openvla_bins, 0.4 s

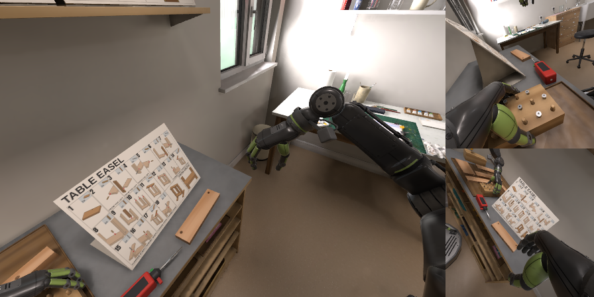R 127 49 522, 1 79 61, -99 -8 12, 52, tips 15 14 124, 21 80 126, 4 81 125, -13 80 122, -28 83 109. L -419 399 455, 35 81 46, -57 58 -58, 91, tips 16 4 124, 21 -103 125, 4 -100 126, -13 -99 122, -27 -104 103. Base. Head -13 38. Camera 636, 0 -79 -61

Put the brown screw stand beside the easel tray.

128 128 128 128 128 128 138 128 128 128 128 128 128 128 128 128 128 128 128 128 128 128 128 128 128 128 128 128 254 128 134 127 128 127 127 128 124 128 128 124 128 128 128 128 128 128 128 128 128
